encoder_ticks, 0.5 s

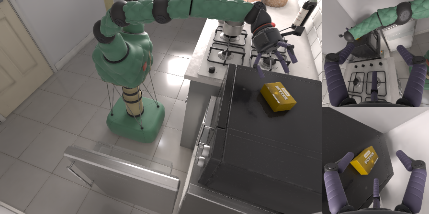R joints -7 49 20 25 94 -65 -9, 834 -342 1211, 52 -76 -39, 22 -32 92, 102. L joints -3 -8 15 90 46 71 92, 468 72 1374, 21 -89 -41, -97 -23 0, 102. Torso joints 218. Camera 612 -913 1613, -22 58 -79, 94 34 -1
1968,2607,2280,2337,3122,1310,1950,102,2016,1960,2218,3070,2577,2856,3098,102,218

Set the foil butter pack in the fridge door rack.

2019,2637,2279,2331,3108,1377,1966,102,2016,1959,2218,3070,2577,2856,3098,102,218
